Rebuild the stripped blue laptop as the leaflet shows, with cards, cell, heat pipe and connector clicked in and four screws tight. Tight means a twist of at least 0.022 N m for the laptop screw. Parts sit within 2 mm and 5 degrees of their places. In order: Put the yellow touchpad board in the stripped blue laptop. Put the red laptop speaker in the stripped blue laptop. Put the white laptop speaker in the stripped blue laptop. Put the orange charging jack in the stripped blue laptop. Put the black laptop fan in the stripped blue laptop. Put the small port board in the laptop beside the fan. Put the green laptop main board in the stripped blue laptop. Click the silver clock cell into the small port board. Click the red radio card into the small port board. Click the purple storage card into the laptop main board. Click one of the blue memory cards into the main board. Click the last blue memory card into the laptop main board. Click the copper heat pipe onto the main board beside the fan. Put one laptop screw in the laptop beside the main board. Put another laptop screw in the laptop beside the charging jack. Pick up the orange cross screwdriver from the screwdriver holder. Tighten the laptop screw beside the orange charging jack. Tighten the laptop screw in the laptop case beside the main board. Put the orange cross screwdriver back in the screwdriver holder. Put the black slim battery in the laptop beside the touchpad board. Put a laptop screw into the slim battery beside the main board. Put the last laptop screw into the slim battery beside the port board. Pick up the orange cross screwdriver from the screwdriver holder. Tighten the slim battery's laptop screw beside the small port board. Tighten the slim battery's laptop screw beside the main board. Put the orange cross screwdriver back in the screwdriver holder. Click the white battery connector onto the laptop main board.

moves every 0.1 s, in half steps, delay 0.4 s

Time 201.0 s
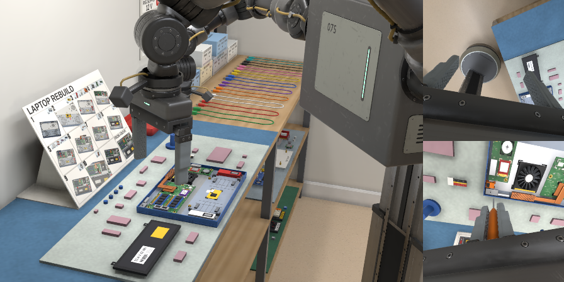C521 R483662663500600500517500401013e527559688 L484599472500600500438500578110e536497448

R486500447500390500500
R486500449502392500500e472534480
R486500449500392500500e466516479
R484500449500390500500e464506479
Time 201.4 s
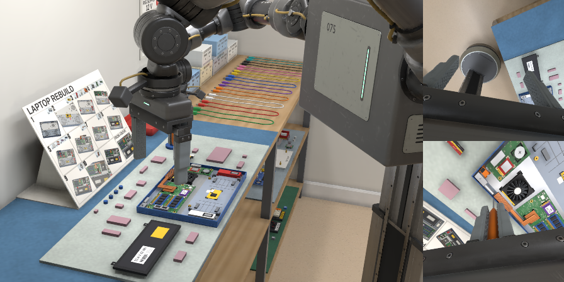C521 R480662654500600501577500436013e525568686 L484599473500600500438500578110e536497448

R486500449500390500500e462502477
R486500449500392500500e460500475
R486500449500392500500e458494474
R486500449500392500500e458494472
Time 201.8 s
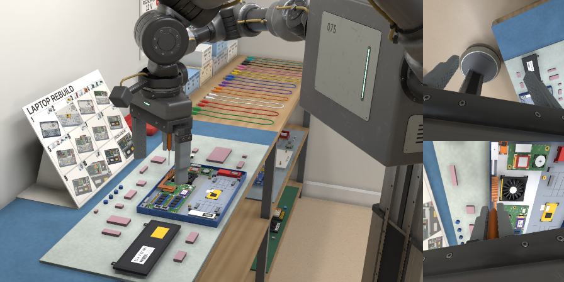C521 R477662643500600501600500506013e519574682 L484599473500600500438500578110e536497448

R486498447500390500500e456490470
R486500449500392500500e458494468
R486500449500392500500e460496469
R486500449500390500500e459490466
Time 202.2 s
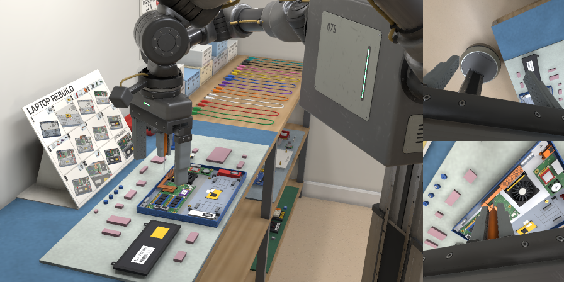C521 R474662633499600501568500573013e511575677 L484599473500600500438500578110e536497448

R486498449500390500500e459490465
R486498449500392500500e459488463
R486500449500392500500e461494461
R486500449500392500500e463498459
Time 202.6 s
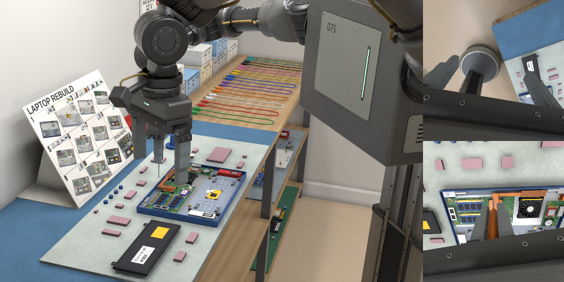C521 R471662623499600500499500600013e503573671 L484599473500600500438500578110e536497448

R486500447500390500500e463498457
R486500449500392500500e462486455
R486500451500394500500
R488502453500398500500
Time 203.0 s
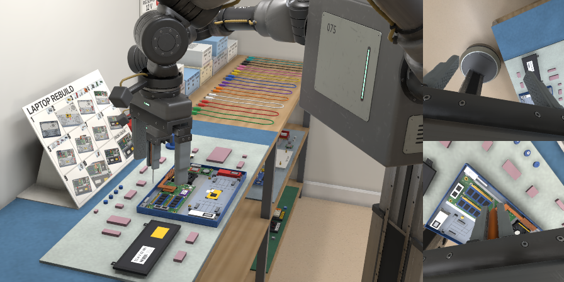C521 R468662613499600500431499572013e495571664 L484599473500600500438500578110e536497448

R491512459500414500500
R492522471500436500500
R495526484500462500500
R498520494500484500500
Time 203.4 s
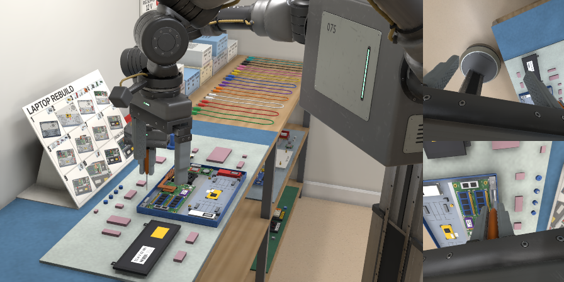C521 R465662602500600500400500506013e487569655 L484599473500600500438500578110e536497448

R500512498
hold
R500500500500500500500
hold
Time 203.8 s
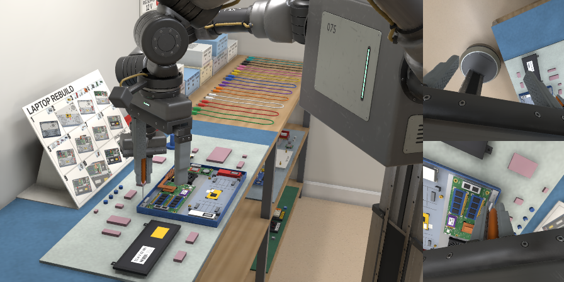C521 R464667597500600500406500467013e483572649 L484599472500600500438500578110e536497448

hold
R500500500500468500500
R498502500500434500500
R500506500500418500500
R500508500500424500500e496494496
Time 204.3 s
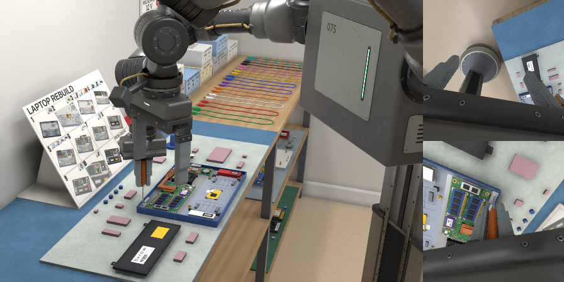C521 R464668597500600500406500466013e483573648 L484599473500600500438500578110e536497448

R500510500500464500500e496496496
R500510500500514500500
R500508500500568500500
R500506500500604500500
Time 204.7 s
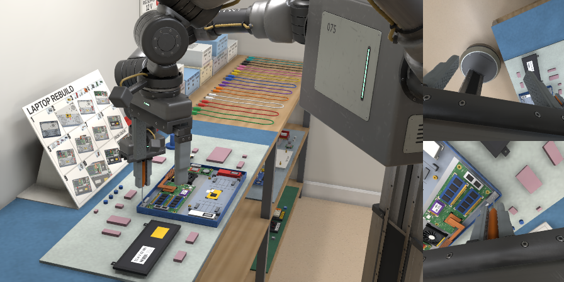C521 R464669597500600500428500431013e483572648 L484599473500600500438500578110e536497448

R500506500498624500500
R500506500498628500500
R500506500500628500500
R500506500500628500500e504510502
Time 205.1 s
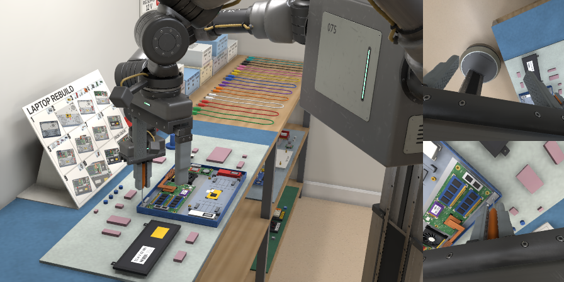C521 R464670597500600500417500445013e483572647 L484599472500600500438500578110e536497448

R500506500500628500500
R500506500500630500500
R500506500500630500500
R500506500498628500500
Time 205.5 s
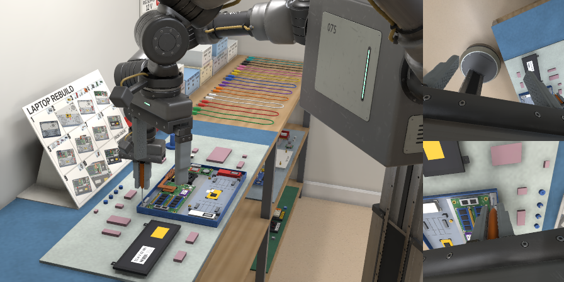C521 R463670597500600500404500527013e484575648 L484599473500600500438500578110e536497448

R500506500498628502500e500500500
R502506500500628500500
R502506500500628500500e498500498
R502506500500628500500
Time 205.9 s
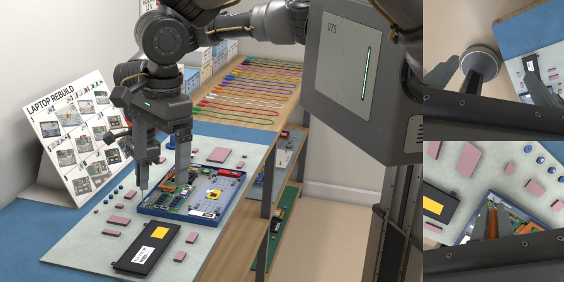C521 R463670597499600501460499592013e484577648 L484599473500600500438500578110e536497448

R502506500498628500500e498492500
R502506500498628500500
R502506500498628500500
R502504500500628500500e498502496
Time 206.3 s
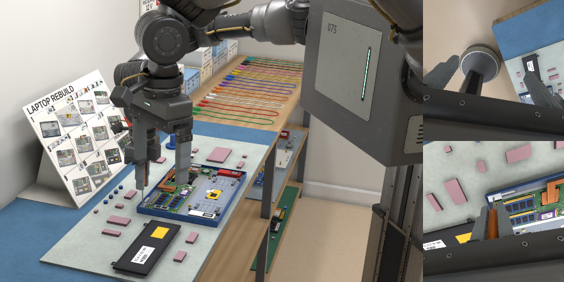C521 R463670597499600501545499590013e484577648 L484599472500600500438500578110e536497448

R502504500500628498500
R502504498500628500500e500502500
R502504498498628500500
R502504498498628500500e500498500
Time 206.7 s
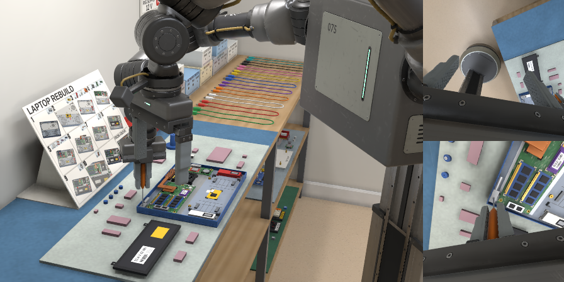C521 R463670598499600501597500523013e484577648 L484599473500600500438500578110e536497448

R502504500498628500500
R502504500500628500500e500500500
R502504500500628498500
R502504500500620498500
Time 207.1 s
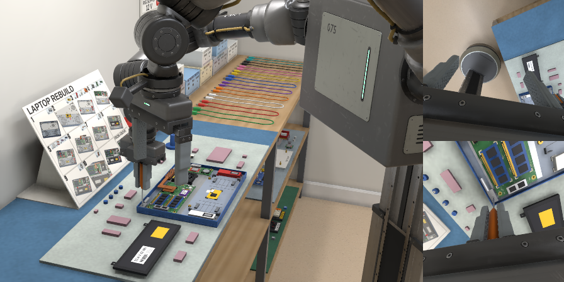C521 R464670597500600501580500440013e484577648 L484599472500600500438500578110e536498448

R502504500500578498500
R502504500498534500500
hold
hold
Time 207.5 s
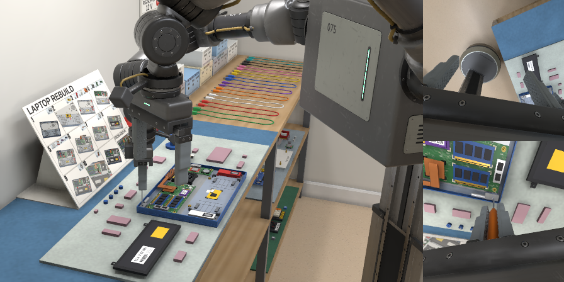C521 R463670597500600500505500400013e484577648 L484599472500600500438500578110e536497448

hold
R502500500500484498500
R502496500500464498500
R502496502500426498500
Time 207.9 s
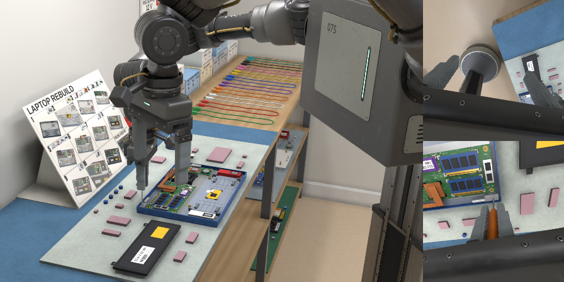C521 R464670597500600499481499402013e485579649 L484599473500600500438500578110e536497448

R502498502500394500500e493484493
R500498500500376500500
R498498500500372500500
R500500500500370500500
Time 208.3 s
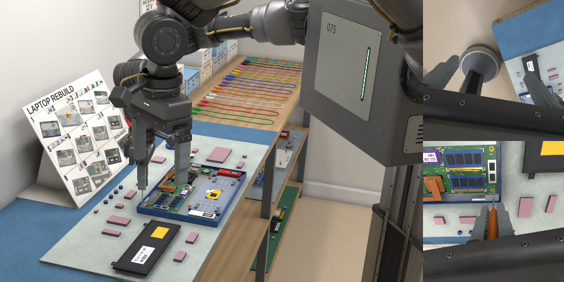C521 R464669597501600500497500400013e485578649 L484599473500600500438500578110e536497448

R500500502500372500500
R500500500500370500500e494482498
R498498500500372500500
R498498500500370500500
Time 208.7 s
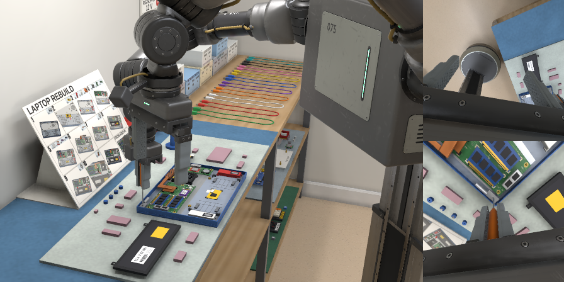C521 R464669597501600501573499431013e484576648 L484599472500600500438500578110e536497448

R500500500500372500500
R500500498500370500500
R500500498500370500500e496486498
R500500498500372500500
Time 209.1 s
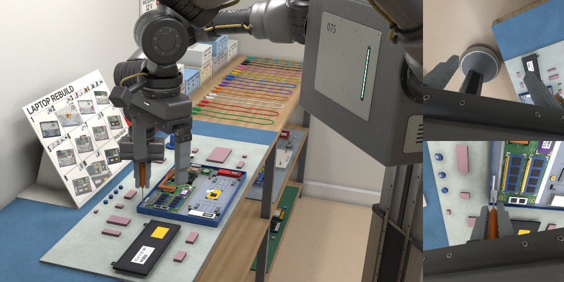C521 R463669598500600501599499514013e483573647 L484599473500600500438500578110e536497448

R500498498498370500500
R500500498498370500500e496484498
R500500500500370500500
R500498500500370500500
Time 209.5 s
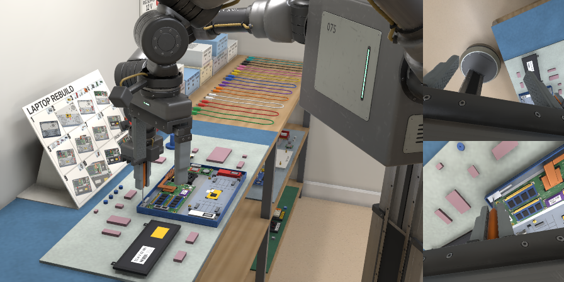C521 R463669597500600501551499586013e482571647 L484599473500600500438500578110e536497448

R500498500500370500500
R500500498498370500500
R502500498500372500500e495484494
R502498500500372500500
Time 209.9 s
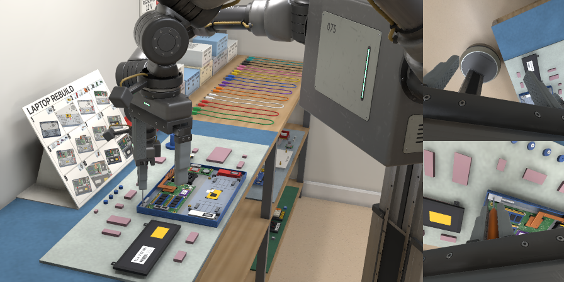C521 R463669597499600500465499594013e481568646 L484599473500600500438500578110e536497448

R502500500500382500500
R500504498500436500500
R500510500500502500500
R500508500500566500500
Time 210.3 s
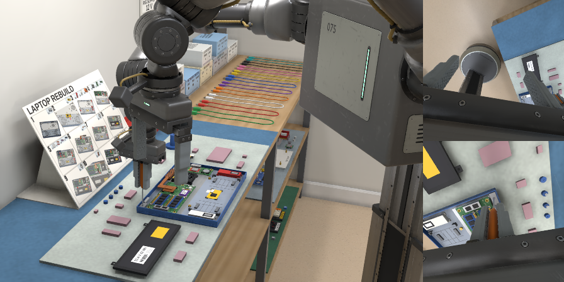C521 R463669597499600500405500532013e481566645 L484599473500600500438500578110e536497448

R500506502500606500500e504512504
R500506502500626500500
R500506502498630500500
R500506502500630500500
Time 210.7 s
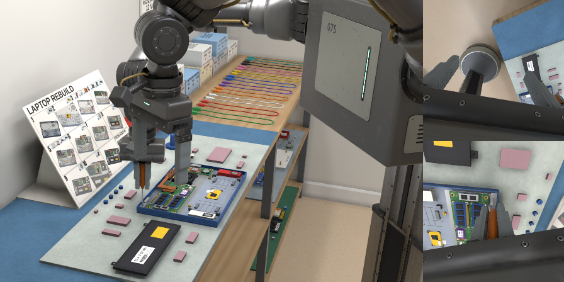C521 R463670597500600500400500501013e480565644 L484599472500600500438500578110e536497448

R500506502500632500500e504514504
R502506502500634498500
R502506502500632500500
R502506502500632500500
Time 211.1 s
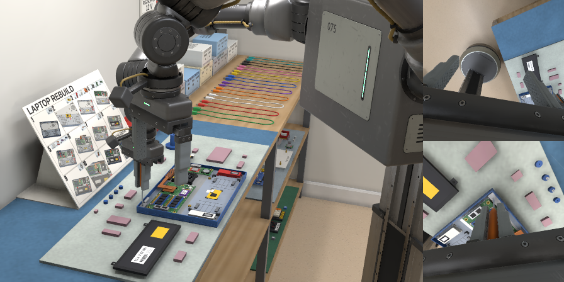C521 R463670597499600500434499575013e481567645 L484599472500600500438500578110e536497448

R502506502500630500500e504514502
R502506502498630498500
R502506500500630498500
R504506500500632500500
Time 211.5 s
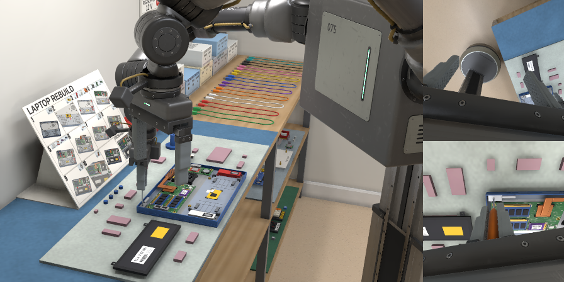C521 R463670597499600501518499598013e482570646 L484599472500600500438500578110e536497448

R504506500500632500500e504514502
R504506500498632500500
R502506500498632498500
R502506498500630498500
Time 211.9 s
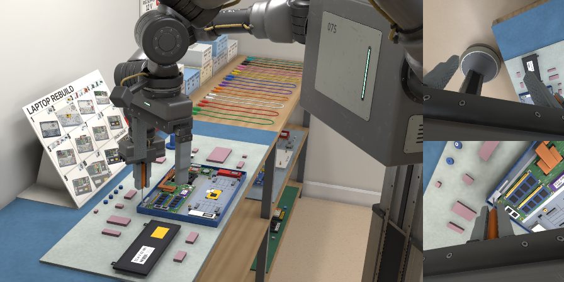C521 R463670598500600501587499548013e483573647 L484599473500600500438500578110e536497448

R502506498500630498500e504514500
R502506498500632500500
R502506498498632500500
R502506498498632500500e506512504
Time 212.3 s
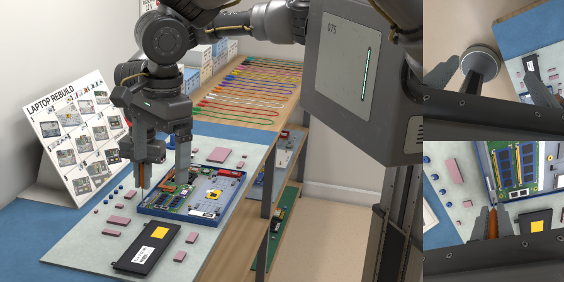C521 R464670598500600501593500462013e484575648 L484599473500600500438500578110e536498448

R500506498498624500500
R500506500500582500500
R500506500500536500500
hold
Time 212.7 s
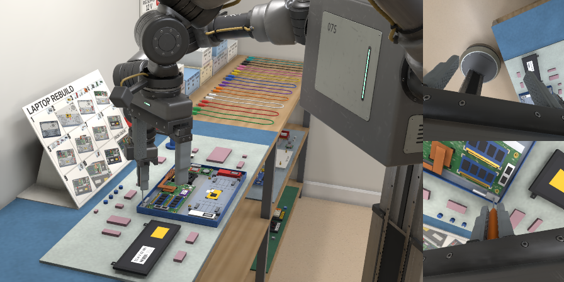C521 R464670597501600501529500404013e484578648 L484599472500600500438500578110e536497448

hold
R500502500498484500500
R500498500498464500500
R500496502500428500500
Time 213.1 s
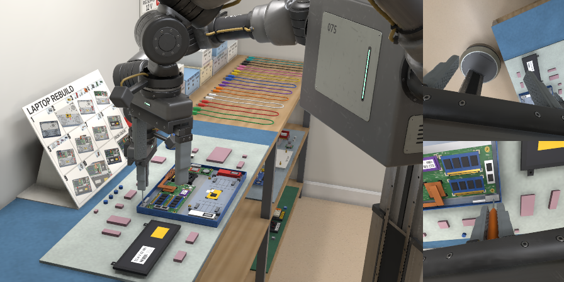C521 R464670597501600500482500402013e485579648 L484599472500600500438500578110e536497448

R502496502500394500500
R502498500500376500500e493484493
R500498500500370500500
R498498500500370500500
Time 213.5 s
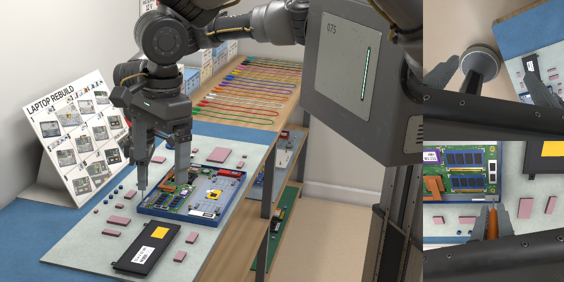C521 R464670597501600500499500400013e485579649 L484599473500600500438500578110e536498448

R498500502500372500500
R500500502500372500500
R500500500500372500500e494486496
R500500500500372500500
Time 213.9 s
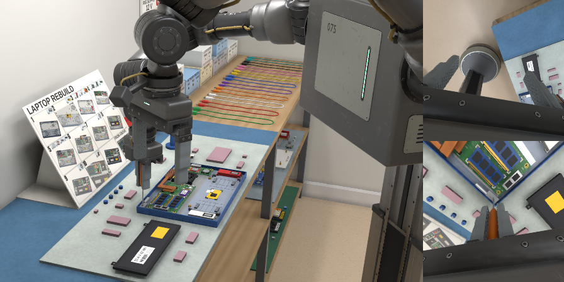C521 R464669597501600500574500433013e484576648 L484599472500600500438500578110e536497448

R498498500500372500500
R500500498500370500500
R500500498500370500500e494484496
R500500498498370500500
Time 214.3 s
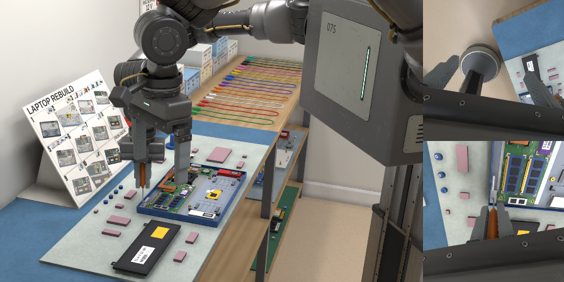C521 R464669598500600501599499515013e483574648 L484599473500600500438500578110e536497448

R498498500498372500500
R500500500498370500500
R500500500500370502500e496484498
R500500498500372502500
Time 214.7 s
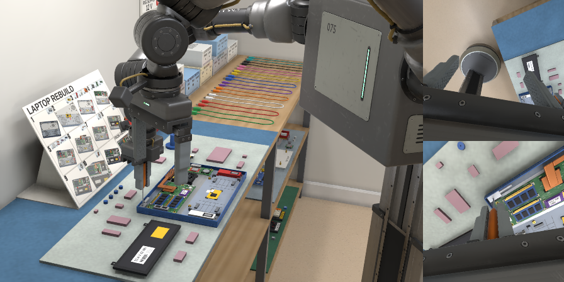C521 R463669597500600501550499587013e482572647 L484599473500600500438500578110e536497448

R500498498500372500500
R502498498500372500500
R502500498500370500500
R502500500500370500500e493484489
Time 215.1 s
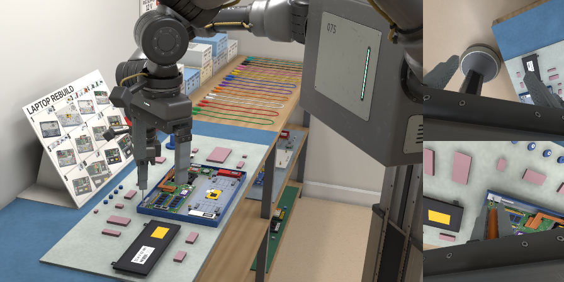C521 R463669597499600500464500593013e482569647 L484599473500600500438500578110e536497448

R500500500500380500500
R500504500500436500500
R500508498500502500500
R500508500500566500500
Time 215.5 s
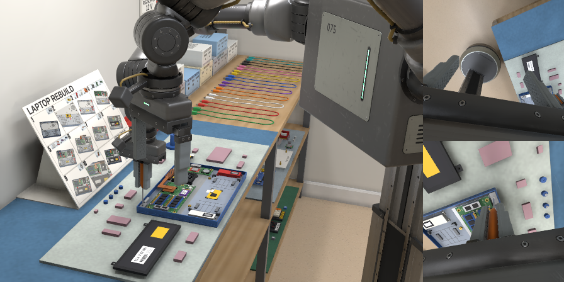C521 R464669597500600499405500531013e481567646 L484599473500600500438500578110e536497448

R500508502500606500500
R500508502498626500500e505516506
R500506502498632498500
R500506502500632498500
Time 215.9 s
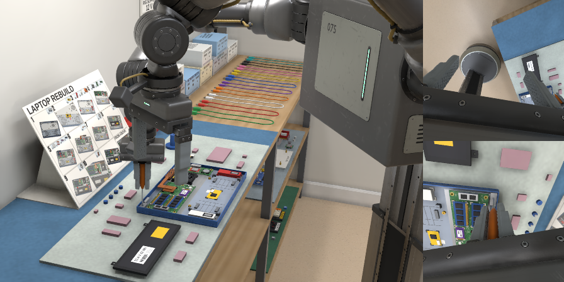C521 R463670597500600500400500500013e480565645 L484599472500600500438500578110e536497448

R502506502500632498500
R502506502500630500500
R502506502500632500500e504514502
R502506502500634500500
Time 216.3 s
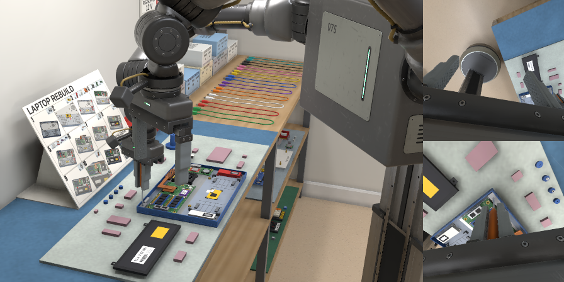C521 R463670597500600499434500575013e481568646 L484599473500600500438500578110e536497448

R502506502500632500500
R502506502500630498500
R502506500500632498500e502516498
R504506500500632498500
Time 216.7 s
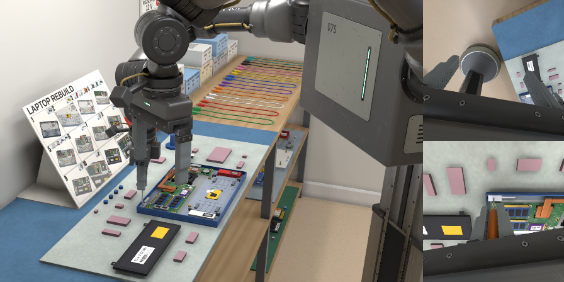C521 R463670597499600500517500599013e482571647 L484599473500600500438500578110e536497448

R504506500500632500500
R504506500500630500500e504516500
R502506500500630498500
R502506500498632498500
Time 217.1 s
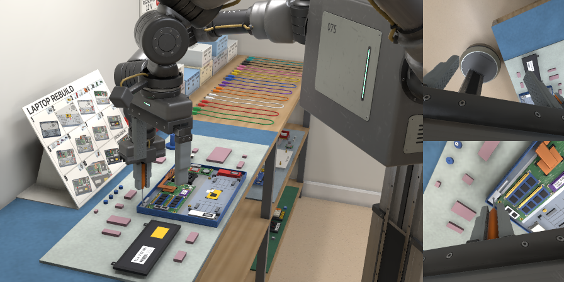C521 R463670598500600501587500549013e483573647 L484599472500600500438500578110e536497448

R502506500498632500500e506512504
R502506498500632500500
R502506498500630500500
R502506498500630500500
